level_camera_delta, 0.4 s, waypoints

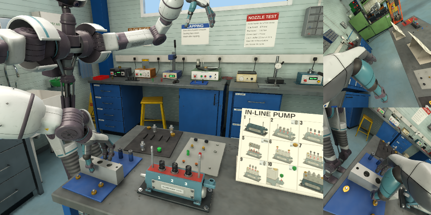R -272 464 691, 2 100 -1, 43 1 90, 70, tips 21 15 153, 34 106 154, 9 106 154. L 217 -98 1192, -1 100 0, -99 -1 10, 119, tips 21 14 152, 30 -130 154, 6 -130 154. Base. Camera 540, -1 32 95, 100 3 0

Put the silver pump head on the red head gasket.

R501500502501500502494t500501501i500495500m500496501 L500500500 B500500500
